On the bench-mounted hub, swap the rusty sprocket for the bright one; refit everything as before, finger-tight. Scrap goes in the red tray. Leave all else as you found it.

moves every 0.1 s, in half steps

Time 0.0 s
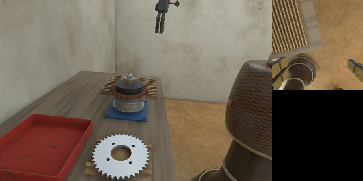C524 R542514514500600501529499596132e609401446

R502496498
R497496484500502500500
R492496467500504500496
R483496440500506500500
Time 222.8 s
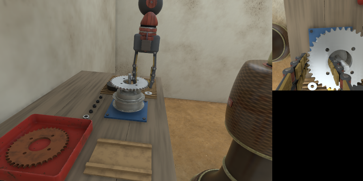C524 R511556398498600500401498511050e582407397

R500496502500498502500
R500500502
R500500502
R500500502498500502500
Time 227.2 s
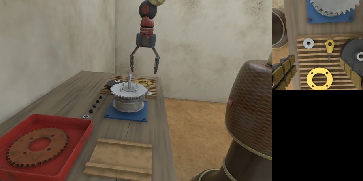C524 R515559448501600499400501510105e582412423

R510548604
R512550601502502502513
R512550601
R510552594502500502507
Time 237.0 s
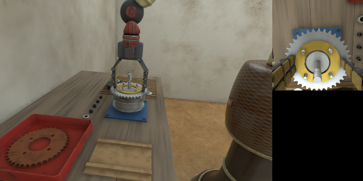C524 R498563400500600500401500511107e572419398

hold
hold
hold
hold
R502478502
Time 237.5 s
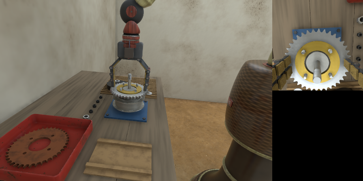C524 R497563399500600500401500511120e572419398

R502456502
R502424502
R502404502500502500484
R494390503500508500500
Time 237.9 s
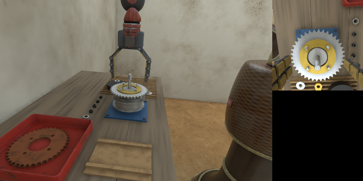C524 R497551399500600500401500511120e577412398

R482396503500516500460
R448434503500526498460
R413482503500534498460
R391522505500536498460
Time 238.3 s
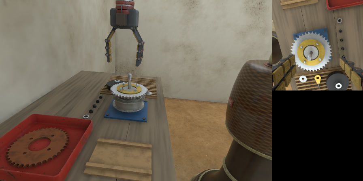C524 R488537400500600500404500527100e576412398

R387536506500534500460
R395540506500532502460
R405544505500532502460
R430566504500530502460
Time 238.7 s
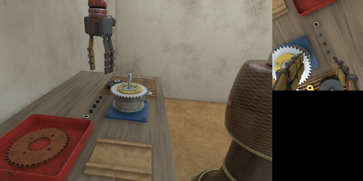C524 R466545401501600500413501548063e561431399

R458594503500528502461
R482612503501518504500
R496612503
R504598501
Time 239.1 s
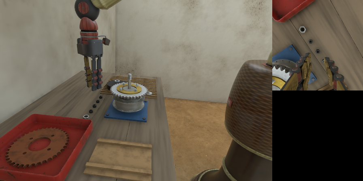C524 R460566401501600500420501560027e553448399

R504582501
R504560501
R504542501
R502520502
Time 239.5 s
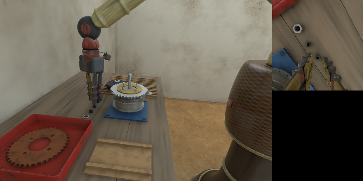C524 R460579401500600500420500559024e551456399

hold
hold
R504494499
hold
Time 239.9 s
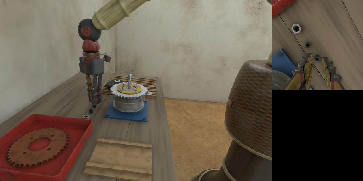C524 R460581401500600500420500559024e551457399

R504500501
R503508504500502500500
R503514504
R502514502
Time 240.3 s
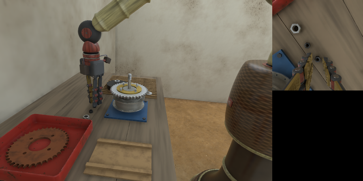C524 R460583401500600500420500560024e550459399

R502510502
R504506499
R504504501
hold
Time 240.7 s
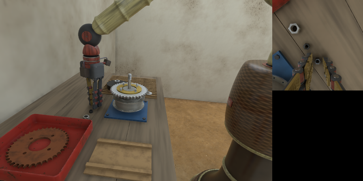C524 R460585401500600500420500560024e550460399

R502498502
hold
R502494500498502500485
hold
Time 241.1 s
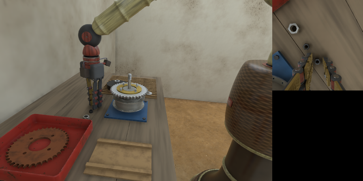C524 R460585401500600500420500560024e550460399

R504496501500500500500
hold
R504496501
hold
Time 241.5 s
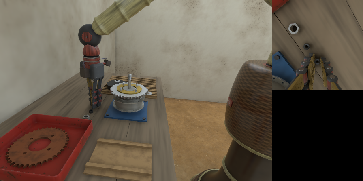C524 R460585401500600500420500560013e550460399

hold
hold
R502496502500500500496
R502496502500500500504
hold
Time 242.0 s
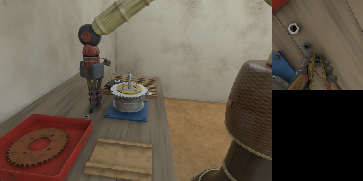C524 R460585401501600500420500560013e550460399

hold
hold
hold
hold
R504480501
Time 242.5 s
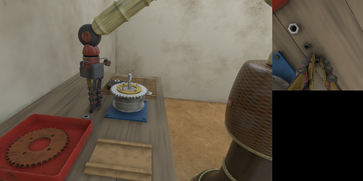C524 R460585401501600500420500560013e550460399

R504462501
R504436501500506502500
R508420499500512500500
R518402497500518500500
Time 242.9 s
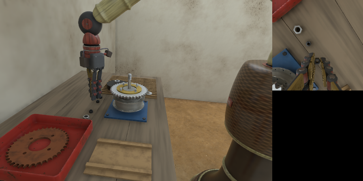C524 R460573401499600500424500565013e552452399

R531396492500524498500
R549398489500526498500
R562406485500526498500
R572414481500526498500
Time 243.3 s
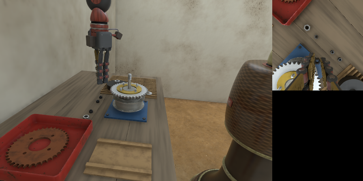C524 R470553398499600500436499577013e561433398

R578416480500528498500
R580420480500528498500
R578430482500528498500
R566482484499528496500
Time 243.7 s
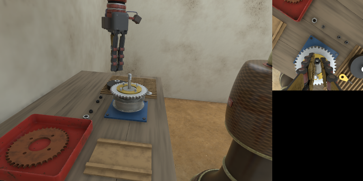C524 R485539394498600500452499588013e574415396

R547538490499528496500
R525572494499520496500
R508568499
R504548501
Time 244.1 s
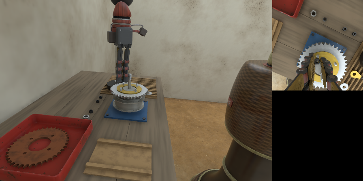C524 R489552393501600500463500593013e573417395

R504530501
R506512501
hold
hold
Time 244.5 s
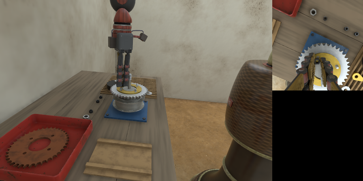C524 R490555393500600500463500593013e572419395

hold
hold
R502498502
R500502502
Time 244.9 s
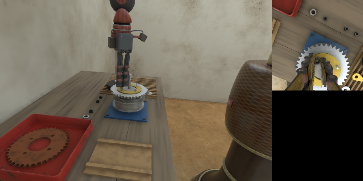C524 R489555393500600500463500593013e572419395

R501504504
R501506504
R502506502
R504506501
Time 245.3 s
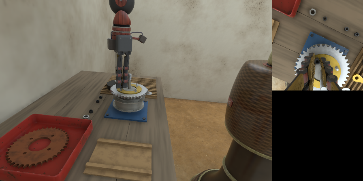C524 R489557393500600500463500593013e571421395

R502508502
R502508502
R502504500
hold
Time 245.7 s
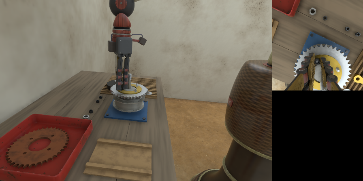C524 R489559393500600500463500593013e570422395

hold
R502500502500544500500
R502500502500592500500
R502500502502618500500
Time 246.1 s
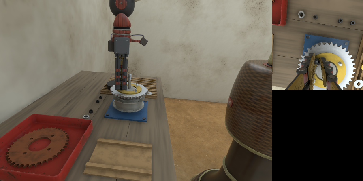C524 R489559393500600500501500600013e570422395

R502500502502620500500
R504500501502620500500
R504500501500620502500
R504500499500620502500
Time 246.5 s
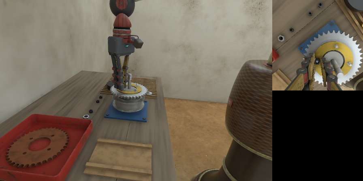C524 R490559393500600500574500567013e570422395

R504500499500620500500
R502500500500620500500
R502500500500620500500
R502500500502620500500
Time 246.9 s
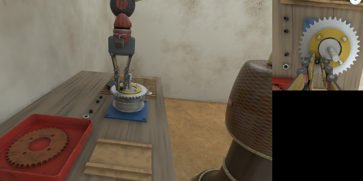C524 R490559393500600500600500491013e570422395

R502500500502620500500
R502500500500620500500
R502500500500622500500
R502500500500622500500
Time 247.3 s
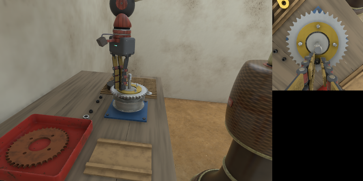C524 R489559393500600500560500420013e570422395

R502500500502612500510
R502500500500574500509
R502500500500532500500
hold
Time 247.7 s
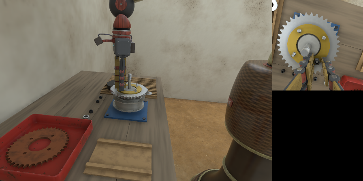C524 R489559393500600500521500402022e570422395

hold
hold
R504494501500492502500
R502496502500454502500
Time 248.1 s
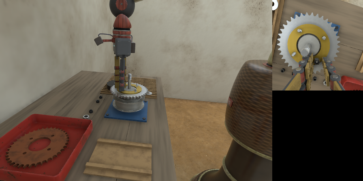C524 R489559392500600500525500403022e570422394

R502496502500414500500
R502496502500390500500
R502496502498384500500
R502496502498382500500
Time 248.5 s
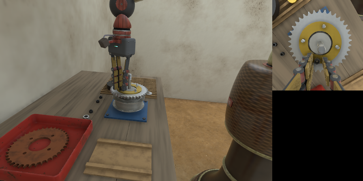C524 R489559393500600500585500447022e570422394

R502496502498384500500
R502496502500384500500
R502496502500384500500
R502496502498382502500
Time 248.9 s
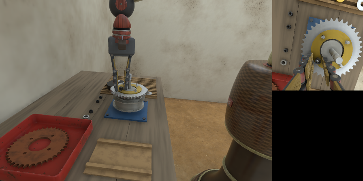C524 R489559393500600500597500525022e570422394

R504496501498382500500
R504496501498384500500
R502496502500384500500
R502498502500384502500
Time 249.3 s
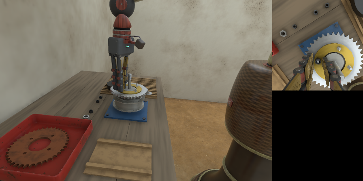C524 R489559393500600500548500588022e570422395

R502496502500382500500
R504496501498384500500
R502496502498384500500
R502496502498384500500
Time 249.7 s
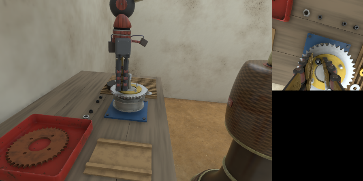C524 R489559393500600500469500595022e571422395

R502494502500390502487
R502494502500428502500
R504496501500470500500
hold
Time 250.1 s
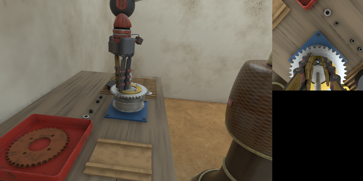C524 R489559393500600500433500574021e571422395

hold
hold
Re488500500
hold
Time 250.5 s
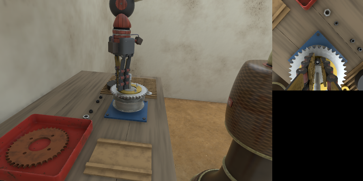C524 R489559393500600500433500574013e570422395

R504496501500508500495
R504496501500544500500
R504496501500586500500
R504496501500612500500
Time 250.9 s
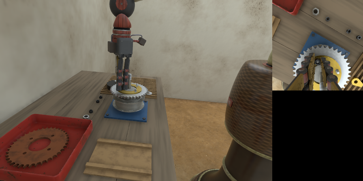C524 R489559393500600500466500594013e570422395

R504496501500618500500
R504496501500618500500
R504496499500618498500
R504496499500618498500
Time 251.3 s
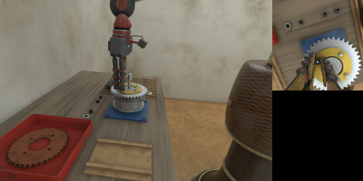C524 R489559393500600500545500589013e570422395

R504496499500618498500
R504496499500618500500
R504496499500618500500
R504496499500618500500
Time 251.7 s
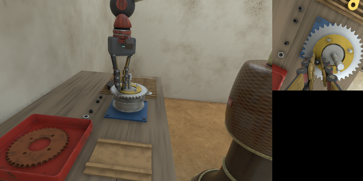C524 R489559393500600500596500529013e570422395

R504496499500618500500
R504496499500618500500
R502496498500618498500
R502496498500620498500
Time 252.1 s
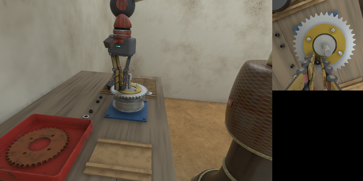C524 R489559393500600500587500450013e570422395

R502496500500620500500
R502496500500618500500
R502496500500610500510
R502496500500572500509
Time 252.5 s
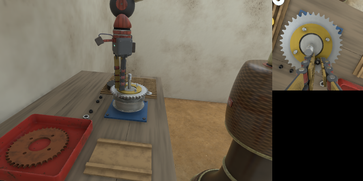C524 R490559393500600500527500404013e570422395

R502496500500530500500
R502496500500506500500
hold
hold
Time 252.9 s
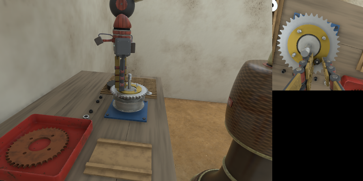C524 R489559393500600500521500402022e570422395

R502496502500492500500
R502496502500454500500
R502496502498410502500
R502496502498384502500
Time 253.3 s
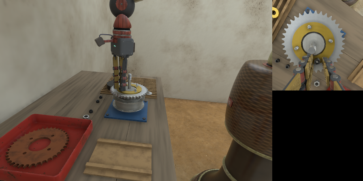C524 R489559393500600500558500419022e570422395

R502494502500380500500
R502496502500380500500
R502496502498380500500
R502496502498380500500
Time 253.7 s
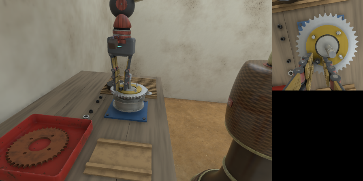C524 R489559393500600500599500489022e570422395

R502496502498380502500
R504496501500380502500
R504496501500380500500
R502496502500380500500
